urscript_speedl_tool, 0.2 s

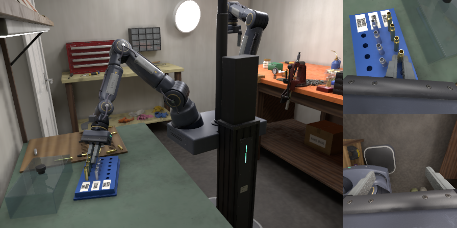R 378 139 1770, 0 100 0, 88 0 48, 110. L -332 495 949, -15 72 -68, -98 0 22, 10. Base. Camera 547, -1 31 95, 100 4 0

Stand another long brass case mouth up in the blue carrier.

speedl(in_tool([0.000, 0.000, 0.000, 0.00, 0.00, 0.00]), a=5) # right
rq_move(0) # right
speedl(in_tool([-0.007, 0.000, 0.013, 0.00, 0.00, 0.00]), a=5) # left
rq_move(197) # left
set_base([0.000, 0.000, 0.00])
